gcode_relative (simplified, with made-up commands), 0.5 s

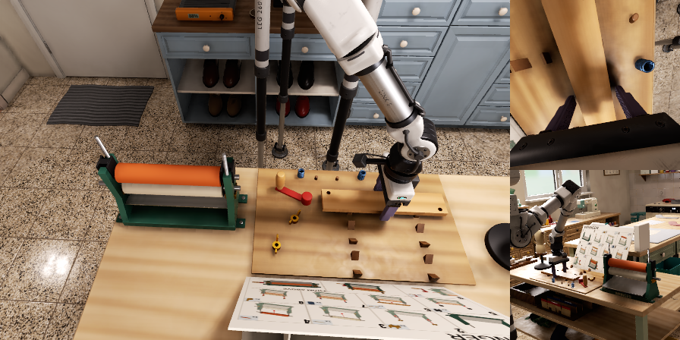R 545 330 28, 1 0 -100, -95 -33 -1, 72. Base. Camera 1031 214 707, -55 -25 -80, -38 92 -2

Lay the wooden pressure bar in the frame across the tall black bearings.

G91 G1 X-0.4 Y0.1 Z4.5 A0.0 B0.0 C0.0 S46.5
